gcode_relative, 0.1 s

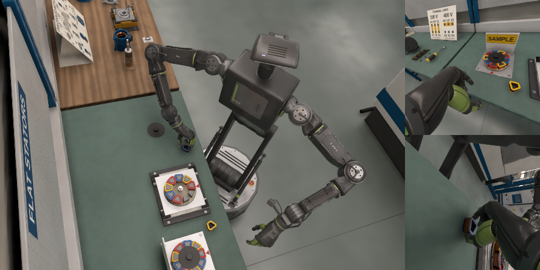R 261 -182 19, 42 27 -86, -54 84 0, 21, tips 14 22 124, 15 72 125, 6 43 74, -10 40 66, -22 39 59. L 496 330 143, 5 -42 -90, -99 -10 0, 29, tips 15 -16 125, 15 -77 125, 6 -43 74, -10 -40 66, -21 -39 60. Base. Camera 1048 243 1551, -50 -22 -84, -57 81 12

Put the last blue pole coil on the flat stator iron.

T1 G91 G1 X0.0 Y0.0 Z0.0 A0.0 B0.0 C0.0 S4.6
T1 M100 (index) 0.3 -1.8 -0.3
T2 G91 G1 X0.0 Y0.0 Z0.0 A0.0 B0.0 C0.0 S28.9
